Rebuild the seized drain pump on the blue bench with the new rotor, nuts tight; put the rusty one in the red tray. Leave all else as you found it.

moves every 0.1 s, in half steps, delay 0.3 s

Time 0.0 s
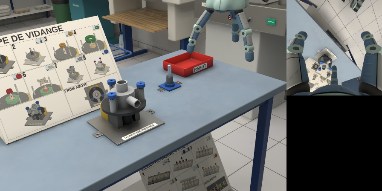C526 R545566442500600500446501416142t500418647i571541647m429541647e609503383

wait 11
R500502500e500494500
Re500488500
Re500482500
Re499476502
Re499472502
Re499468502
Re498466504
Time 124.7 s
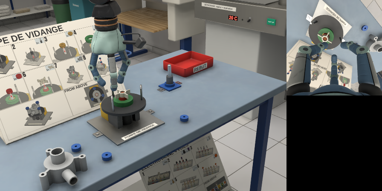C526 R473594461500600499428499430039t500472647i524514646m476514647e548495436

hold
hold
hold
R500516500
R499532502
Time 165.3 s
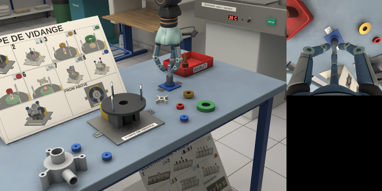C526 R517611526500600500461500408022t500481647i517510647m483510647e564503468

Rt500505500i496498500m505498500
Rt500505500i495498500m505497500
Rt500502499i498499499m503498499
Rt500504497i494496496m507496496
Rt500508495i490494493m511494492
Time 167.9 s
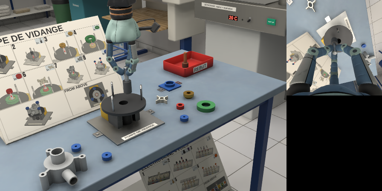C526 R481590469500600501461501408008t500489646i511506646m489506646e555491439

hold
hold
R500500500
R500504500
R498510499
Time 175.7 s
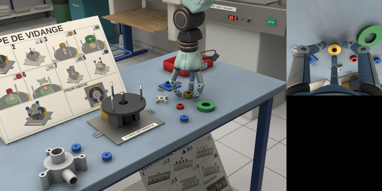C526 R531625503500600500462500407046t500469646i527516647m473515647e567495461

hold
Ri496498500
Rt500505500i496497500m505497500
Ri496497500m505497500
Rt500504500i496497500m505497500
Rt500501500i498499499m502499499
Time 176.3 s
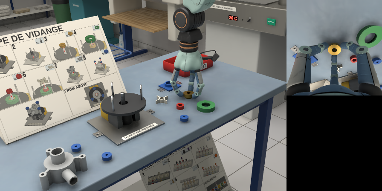C526 R531625503500600500462500407036t500474646i523514647m478513647e567495461

Rt500504498i494497497m506496497
Rt500507497i490495496m510494495
Rt500509496i489494495m512493494
R500496500
R500480500
R500460500
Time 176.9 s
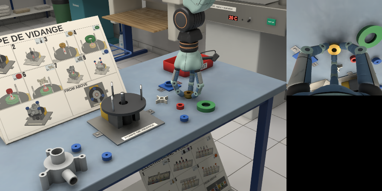C526 R531625503500600500462500407030t500477646i521512646m480511647e567495461

R497434496
R491414491
R474400480
R456398468
R436410455
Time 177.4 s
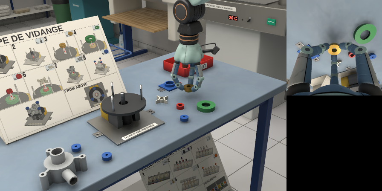C526 R531617503500600500462500407029t500477646i521512646m481511646e570490457

R419432444
R404456434
R400478429
R397492425
R397500425
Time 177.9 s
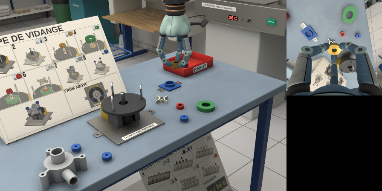C526 R518593493500600500462501407029t500477646i521512646m481511646e573482445

R403506431
R411512437
R430520452
R451526465
R474528482
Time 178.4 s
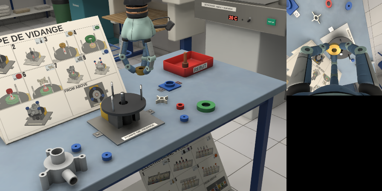C526 R490590474501600500462501407029t500477646i521512646m481511646e560487440

R493526496
R502516501
R502504501
hold
hold
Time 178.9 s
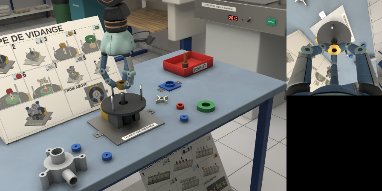C526 R479597465501600500462500407029t500477646i521512646m481511646e551494439

R500502500
R500508500
R498512499
R498512499
R500510500
R500510500
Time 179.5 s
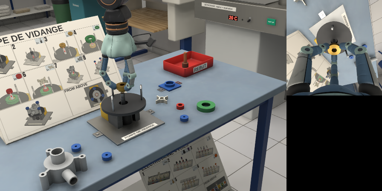C526 R479598466500600500462500407029t500477646i521512646m481511646e551494439

R500512500
R500512500
R500510500
R500510500
R500510500
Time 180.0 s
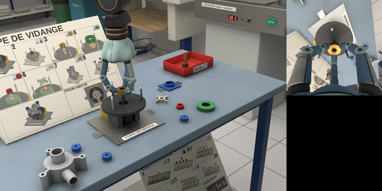C526 R479601465500600500462500407029t500477646i521512646m481511646e549495439

R502512501
R502512501
R500512500
R500510500
R500512500
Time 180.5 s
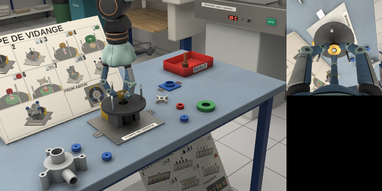C526 R479604465500600500462500407029t500477646i521512646m481511646e549496440

R500512500
R500510500
R500510500
R500510500
R500508500
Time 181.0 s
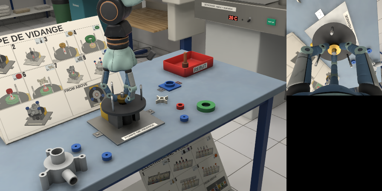C526 R479608465500600500462500407029t500477646i521512646m481511646e547498440

hold
R500500500
hold
hold
hold
hold
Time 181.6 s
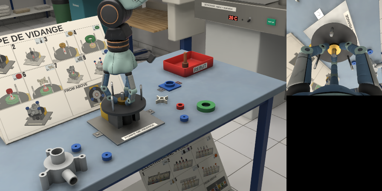C526 R479609465500600500462500407029t500477646i521512646m481511646e547498440

hold
Rt500507497i491495496m509495496
Rt500503499i496498499m504498499
Rt500499500i501500500m499500500
Rt500497500i502501500m498501500
Rt500496500i504502500m496502500
Rt500495500i505503500m494504500
Ri504503500m493504500
Ri503503500m494504500
Rm496503500
Ri500501500m499501500
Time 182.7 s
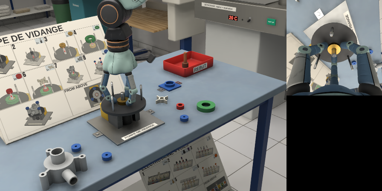C526 R479609465500600500462500407040t500472646i525514646m476514646e547498440

Ri499499500
Rt500502499i497498499m502498499
Rt500506498i493496498m507496498
Rt500508498i491495497m510494497
R500486500t500502500i496498499m505497499
R500468500t500491501i507504501m494504501
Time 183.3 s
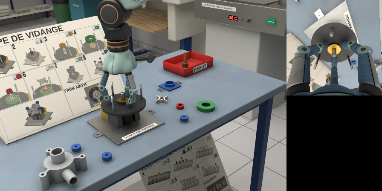C526 R479609465500600500462500407043t500471646i525515646m473516646e547498440

R500456500t500483502i515508502m486508502
R502452501t500484501i515509502m485509502
R516456504i510506501
R537460508
R566472517m498501500
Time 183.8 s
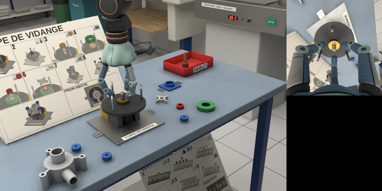C526 R479602466500600500462500407052t500464646i529517646m471517646e549496440

R592482523
R605490528
R613496530
R617500530
R617504530
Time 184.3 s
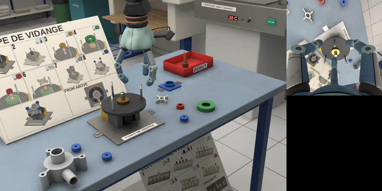C526 R495594470500600500462500407067t500458646i536521646m464521646e560486439

R616516529
R611530529
R597550526
R581568522
R556576514
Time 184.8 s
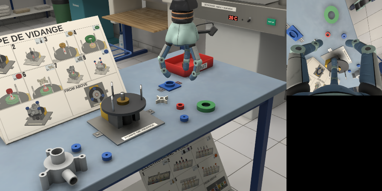C526 R526596478499600500462499407068t500458646i536521646m464521646e578477438

R532572508
R514558503
R505540503
R502520501502502501500
R500506500
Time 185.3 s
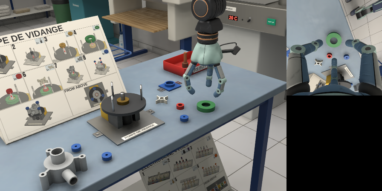C526 R542614482500600499462499407068t500458646i536521646m464521646e578479445

hold
hold
R500514500
R499526502
R499530502
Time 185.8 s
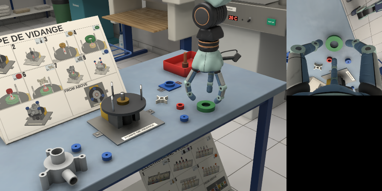C526 R543618482500600500462500408068t500458646i536521646m464521646e576482448

R500526500
R500524500
R500520500
R500512500
hold
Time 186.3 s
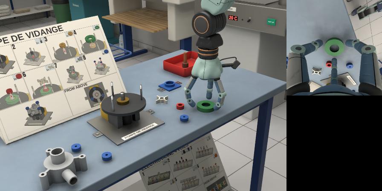C526 R543624482500600500462500408068t500458646i536521646m464521646e573485451

hold
Rt500505500i496497500m504498500
hold
Rm504498500
Rt500504500i496498500m504497500
Rt500504500i496498500m504497500
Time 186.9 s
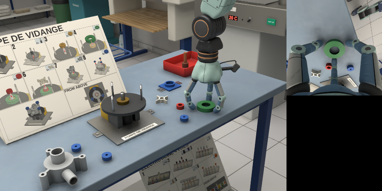C526 R543626482500600500462500408064t500460646i535520646m465520646e571487453

Rt500504500i496498500m504497500
Rt500504500i496498500m504498500
Rt500501500i499500500m501500500
Rt500503499i495497499m505497499
Rt500507498i491495497m509495497
Rt500509497i488493496m512493496
hold
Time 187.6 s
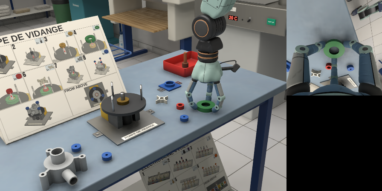C526 R543626482500600500462500408052t500466646i530517647m471517647e571486453

R500490500t500508498
R500470500
R498446499
R493424496m510494497
R479406493
R459396487
R434402483
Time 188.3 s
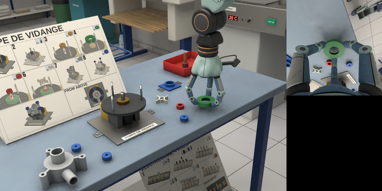C526 R542620482500600500462500408050t500467646i529517646m471517646e574483449

R410420478
R392446473498498499500
R381468469
R379486468
R376498469
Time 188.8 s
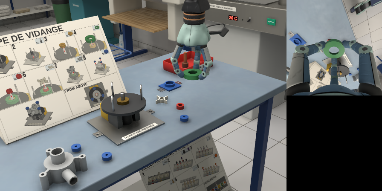C526 R529595478500600501462501408050t500467646i529517646m471517646e580475438

R381506469
R384510471
R402516476
R426524481
R455528487
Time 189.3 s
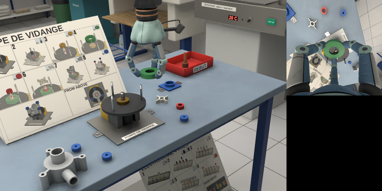C526 R496591470501600500462501407050t500467646i529517646m471517646e564484438

R480530494
R496522500
R501510503
hold
hold
